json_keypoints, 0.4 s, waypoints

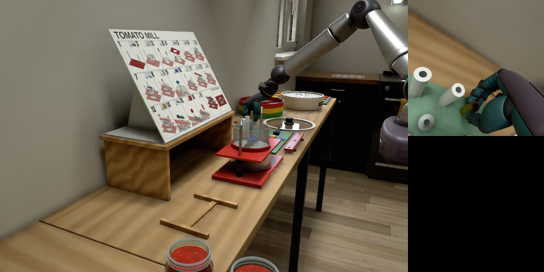R 645 -201 51, 0 0 -100, 99 -16 0, 11, tips 15 32 124, 24 58 126, 6 59 126, -10 40 66, -21 39 59. Base. Camera 195 1102 395, 44 -85 -29, -89 -46 0
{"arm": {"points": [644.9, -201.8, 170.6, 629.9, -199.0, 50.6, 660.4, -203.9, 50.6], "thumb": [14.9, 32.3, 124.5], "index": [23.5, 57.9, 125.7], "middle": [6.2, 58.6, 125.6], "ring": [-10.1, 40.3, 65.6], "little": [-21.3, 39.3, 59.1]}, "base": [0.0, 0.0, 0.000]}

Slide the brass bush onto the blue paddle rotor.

{"arm": {"points": [638.8, -196.9, 195.4, 629.2, -195.0, 75.4, 648.9, -198.1, 75.4], "thumb": [16.8, 47.6, 119.7], "index": [22.8, 49.9, 123.4], "middle": [6.2, 51.6, 121.9], "ring": [-10.0, 40.2, 61.4], "little": [-20.1, 39.4, 55.4]}, "base": [0.0, 0.2, 0.000]}
